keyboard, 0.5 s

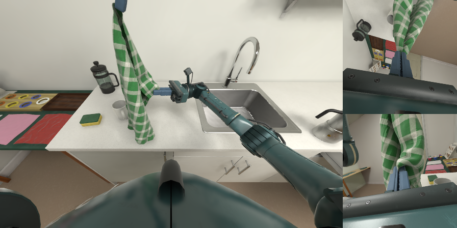R -62 264 381, -91 -22 -35, -36 1 93, 2. L -117 11 368, -47 88 9, -1 9 -100, 2. Base. Head 0 46. Camera 1421, 0 72 70, 100 0 0

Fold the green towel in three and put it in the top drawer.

R> d70 r26 w68 i12 e13 l25 x2 L> d16 f18 w71 i10 e5 l22
